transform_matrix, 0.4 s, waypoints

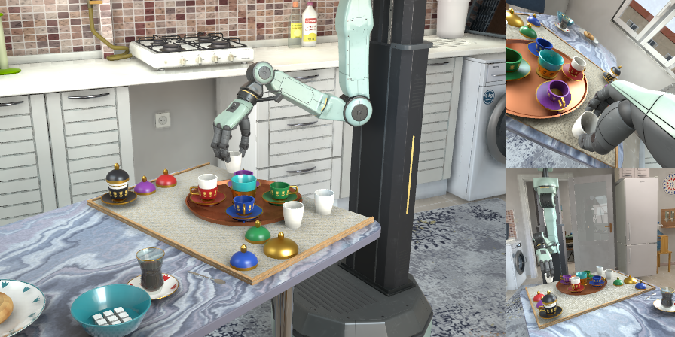R 464 -46 83, 1 0 -100, 99 16 1, 44, tips 19 24 149, 31 87 150, 8 87 150, -13 48 74. Base. Camera 1379 1518 671, -50 -80 -33, -85 53 0
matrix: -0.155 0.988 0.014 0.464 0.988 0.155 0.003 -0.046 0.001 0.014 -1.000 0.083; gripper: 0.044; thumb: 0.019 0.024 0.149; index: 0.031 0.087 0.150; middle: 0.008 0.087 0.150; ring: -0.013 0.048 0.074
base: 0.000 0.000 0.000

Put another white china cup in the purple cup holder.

matrix: -0.155 0.988 0.013 0.464 0.988 0.155 0.004 -0.046 0.002 0.013 -1.000 0.093; gripper: 0.029; thumb: 0.020 0.035 0.147; index: 0.031 0.080 0.149; middle: 0.008 0.083 0.149; ring: -0.013 0.049 0.070
